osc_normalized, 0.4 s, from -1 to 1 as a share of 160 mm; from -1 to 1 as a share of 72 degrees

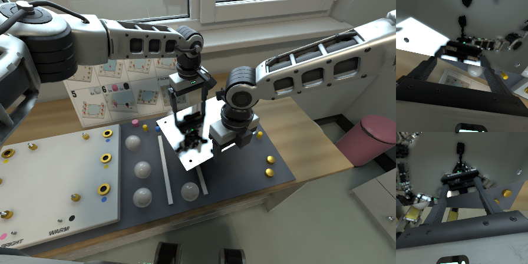R 373 -60 99, -3 -2 -100, 59 -81 0, 72. L 551 68 101, 1 2 -100, -59 81 0, 104. Base. Head 5 52. Camera 115 6 507, 61 5 -79, 8 -100 0

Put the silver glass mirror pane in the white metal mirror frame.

[0.133, 0.049, 0.008, -0.002, -0.003, 0.135, -0.31, -0.007, 0.210, 0.006, 0.003, -0.002, 0.139, -0.89, 0.000, 0.000, 0.000, 0.000, 0.000]
